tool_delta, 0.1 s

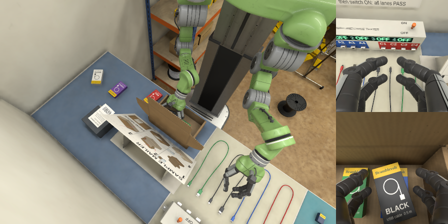R 21 910 363, -37 78 -50, -80 0 60, 83, tips 18 -49 147, 18 50 147, -18 49 147, -18 -48 146. L 250 736 22, -42 72 -56, -80 0 60, 15, tips 18 16 147, 18 -16 146, -18 -16 147, -18 16 147. Base. Camera 1763, 2 91 41, 100 -2 0

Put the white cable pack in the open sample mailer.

R505500494500500500501t500500500i500500500m500500500r500499500 L500500500500500500501t500499499i500499501m500499500r500501500 B500500500
